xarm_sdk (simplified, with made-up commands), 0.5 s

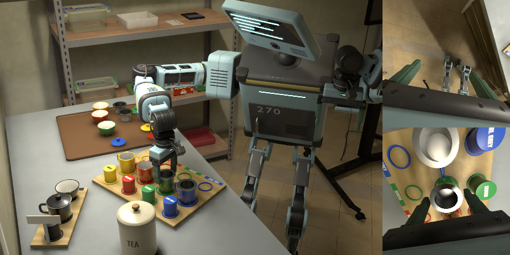R 536 -327 842, 0 0 -100, 96 -29 0, 77. L 391 203 1058, 0 0 -100, 0 -100 0, 110. Base. Camera 1640 151 1654, -84 -29 -46, -33 94 0
right.set_servo_cartesian([536.3, -326.6, 842.2, 180.0, 0.1, 73.2])
right.set_gripper_position(592)
left.set_servo_cartesian([391.4, 202.6, 1057.6, -180.0, 0.0, 0.0])
left.set_gripper_position(850)
base.move(0.0, 0.0, 0.0)

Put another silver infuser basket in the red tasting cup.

right.set_servo_cartesian([512.8, -347.6, 894.8, 180.0, 0.1, 73.2])
left.set_servo_cartesian([391.7, 202.6, 1057.5, -180.0, 0.0, 0.0])
base.move(0.1, -0.3, 0.0)
